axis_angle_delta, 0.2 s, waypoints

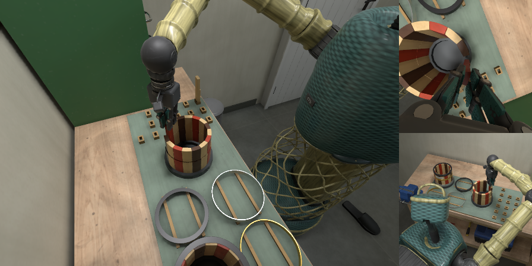R 753 101 185, 1 0 -100, 89 -45 1, 13. Base. Camera 691 562 653, -6 -65 -76, -100 8 1

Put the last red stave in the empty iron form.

position: 0.0 0.0 0.0; rotation: -0.67 0.74 -0.02 0.4; gripper: 2.7
base: 0.0 0.0 0.0
